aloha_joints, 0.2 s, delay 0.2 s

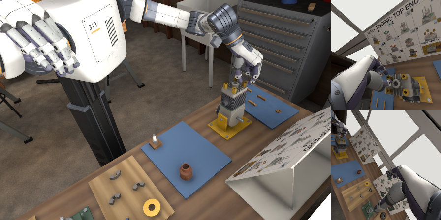R joints 51 117 2 129 -60 86 -145, 292 -344 494, 0 0 -100, 100 0 0, 96, tips 15 -12 123, 21 106 124, 4 106 125, -13 107 122, -28 104 102. L joints 64 27 -57 99 39 -90 49, 618 87 219, -1 0 -100, -100 9 1, 7, tips 15 -31 125, 15 -63 125, 7 -43 74, -10 -40 66, -22 -39 60. Torso joints 802. Base. Camera 659 -577 668, -37 65 -67, 91 41 -10
[1.121, 0.466, -0.986, 1.723, 0.686, -1.571, 0.862, 0.08, 0.015, -0.031, 0.125, 0.015, -0.063, 0.125, 0.007, -0.043, 0.074, -0.010, -0.040, 0.066, -0.022, -0.039, 0.060, 0.887, 2.036, 0.033, 2.250, -1.040, 1.505, -2.530, 1.00, 0.015, -0.012, 0.123, 0.021, 0.106, 0.124, 0.004, 0.106, 0.125, -0.013, 0.107, 0.122, -0.028, 0.104, 0.102, 0.802, 0.000, 0.000, 0.000]

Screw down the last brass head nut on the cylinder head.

[1.115, 0.475, -0.988, 1.732, 0.692, -1.548, 0.834, 0.01, 0.015, -0.036, 0.124, 0.015, -0.059, 0.125, 0.006, -0.044, 0.074, -0.010, -0.040, 0.066, -0.021, -0.039, 0.060, 0.886, 2.035, 0.033, 2.249, -1.040, 1.505, -2.530, 1.00, 0.015, -0.012, 0.123, 0.021, 0.106, 0.124, 0.004, 0.106, 0.125, -0.013, 0.107, 0.122, -0.028, 0.104, 0.102, 0.802, 0.000, 0.000, 0.000]
